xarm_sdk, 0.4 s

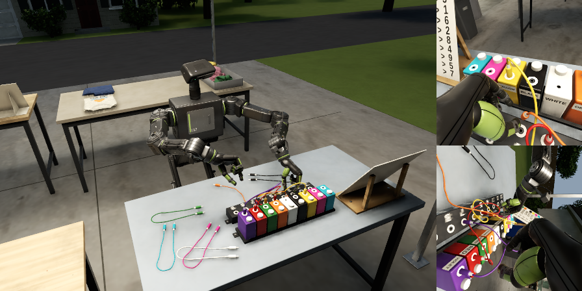R 692 -54 223, 65 26 -72, -37 93 0, 13, tips 15 27 124, 15 67 125, 6 43 74, -10 40 66, -22 39 59. L 691 213 89, 31 -36 -88, -76 -65 0, 12, tips 15 -28 124, 15 -66 126, 6 -44 74, -10 -40 66, -22 -39 59. Base. Camera 1576 -479 935, -81 32 -49, 39 92 -4
right.set_servo_cartesian([691.5, -54.5, 223.3, 179.7, 44.1, -158.6])
right.set_gripper_position(112)
right.move_thumb(14.7, 27.4, 124.0)
right.move_index(15.0, 66.7, 125.3)
right.move_middle(6.3, 43.3, 73.8)
right.move_ring(-10.0, 40.1, 66.1)
right.move_little(-21.7, 39.4, 59.2)
left.set_servo_cartesian([691.3, 213.4, 88.8, -179.8, -28.2, -49.9])
left.set_gripper_position(110)
left.move_thumb(15.0, -27.5, 124.1)
left.move_index(15.3, -66.3, 125.6)
left.move_middle(6.5, -43.6, 74.4)
left.move_ring(-10.0, -39.9, 66.0)
left.move_little(-21.6, -39.3, 59.1)
base.move(0.0, 0.0, 0.0)

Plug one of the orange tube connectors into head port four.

right.set_servo_cartesian([691.5, -54.6, 223.3, 179.7, 44.1, -158.6])
right.move_thumb(14.8, 27.0, 124.1)
right.move_index(14.8, 66.4, 125.2)
right.move_middle(6.2, 43.5, 73.2)
right.move_ring(-10.0, 40.0, 66.0)
right.move_little(-21.2, 39.4, 58.5)
left.set_servo_cartesian([694.0, 205.9, 74.2, -179.7, -31.4, -50.0])
left.move_thumb(14.8, -27.5, 124.0)
left.move_index(15.2, -66.1, 125.6)
left.move_middle(6.4, -43.7, 73.8)
left.move_ring(-10.2, -40.5, 66.3)
left.move_little(-21.3, -39.3, 59.1)
